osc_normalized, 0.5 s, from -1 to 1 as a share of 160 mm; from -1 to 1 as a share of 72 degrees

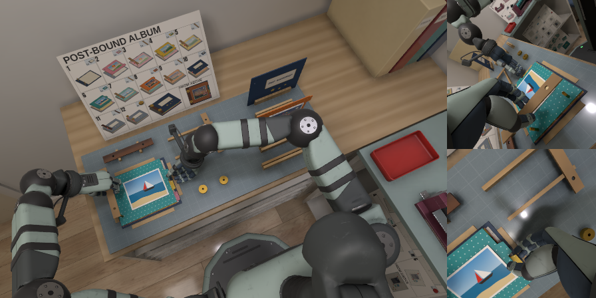R 459 146 55, -1 83 -56, 1 -56 -83, 18, tips 13 25 104, 17 55 105, 3 56 105, -11 55 102. L 465 326 107, 0 -1 -100, 2 100 -1, 17, tips 11 -25 104, 19 -54 105, 5 -54 105, -8 -36 48. Base. Camera 154 119 952, 33 -15 -93, -40 -92 1

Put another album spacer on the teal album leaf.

[0.091, -0.074, 0.202, 0.175, 0.006, -0.003, 0.56, 0.000, 0.000, 0.000, 0.000, 0.000, 0.000, 0.001, -0.010, 0.000, 0.000, 0.000, 0.000, -0.055, 0.025, -0.181, -0.006, 0.003, -0.010, 0.95, 0.000, 0.000, 0.000, 0.000, 0.000, 0.000, 0.000, 0.000, 0.000, 0.000, 0.000, 0.000, 0.000, 0.000, 0.000]
